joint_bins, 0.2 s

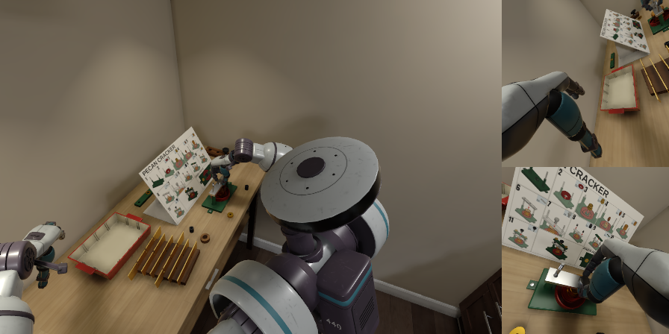R joints 69 56 -40 120 48 -81 41, 694 -253 118, 1 1 -100, 99 12 1, 10, tips 22 37 153, 24 80 154, 9 56 78. L joints 45 89 -7 119 86 -54 -9, 640 448 281, 27 13 -95, -80 59 -15, 119, tips 21 14 152, 30 -130 154, 6 -130 154. Torso joints 453. Base. Camera -61 406 1011, 51 -59 -63, -73 -68 6

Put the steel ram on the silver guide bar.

128 128 128 128 128 128 128 28 127 123 129 127 133 129 128 128 128 128 128 128 128 128 128 128 255 128 128 128 128 128 128 128 128 128 128 128 128 128
